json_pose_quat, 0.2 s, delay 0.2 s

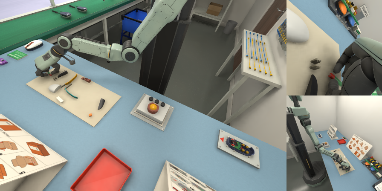R 158 -690 7, -19 -29 -94, 66 -75 10, 7, tips 22 38 129, 24 75 131, 8 53 90, -13 49 80. Base. Camera 766 -152 621, -64 6 -76, -4 99 11
{"arm": {"position": [0.158, -0.690, 0.007], "rotation": [0.107, 0.925, 0.338, -0.139], "gripper": 0.007, "thumb": [0.022, 0.038, 0.129], "index": [0.024, 0.075, 0.131], "middle": [0.008, 0.053, 0.090], "ring": [-0.013, 0.049, 0.080]}, "base": [0.000, 0.000, 0.000]}

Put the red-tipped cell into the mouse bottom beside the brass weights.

{"arm": {"position": [0.157, -0.690, 0.005], "gripper": 0.000, "thumb": [0.022, 0.044, 0.129], "index": [0.024, 0.069, 0.131], "ring": [-0.013, 0.049, 0.079]}}
